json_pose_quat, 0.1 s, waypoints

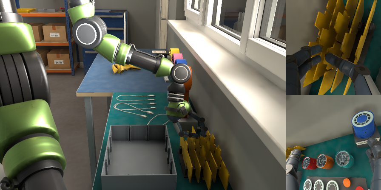R 469 -439 199, 77 31 -55, 6 -90 -43, 126, tips 0 -75 146, 12 74 147, -12 74 147. L 544 85 89, 52 -34 -78, -85 -21 -48, 8, tips 0 -6 137, 12 -31 147, -12 -31 147. Base. Camera 335 -695 592, 2 92 -40, 100 -2 1
{"right": {"position": [0.469, -0.439, 0.199], "rotation": [0.211, -0.878, 0.066, -0.425], "gripper": 0.126, "thumb": [0.000, -0.075, 0.146], "index": [0.012, 0.074, 0.147], "middle": [-0.012, 0.074, 0.147]}, "left": {"position": [0.544, 0.085, 0.089], "rotation": [0.048, -0.706, 0.625, -0.330], "gripper": 0.008, "thumb": [0.000, -0.006, 0.137], "index": [0.012, -0.031, 0.147], "middle": [-0.012, -0.031, 0.147]}, "base": [0.000, 0.000, 0.000]}

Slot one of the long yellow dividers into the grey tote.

{"right": {"position": [0.469, -0.440, 0.199], "rotation": [0.211, -0.877, 0.066, -0.426]}, "left": {"position": [0.544, 0.086, 0.077], "rotation": [0.049, -0.704, 0.627, -0.330], "index": [0.012, -0.031, 0.146], "middle": [-0.012, -0.031, 0.146]}}
